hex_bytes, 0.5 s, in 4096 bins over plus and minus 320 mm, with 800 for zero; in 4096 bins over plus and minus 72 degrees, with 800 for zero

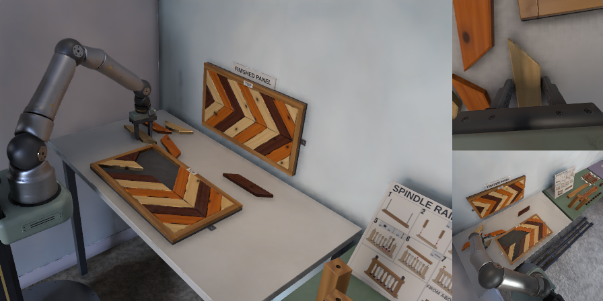R -314 879 1673, 0 100 0, -78 0 -63, 52. Base. Camera 888, 3 49 87, 100 -6 0

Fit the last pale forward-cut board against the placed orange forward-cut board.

800800800803806805F78800800800
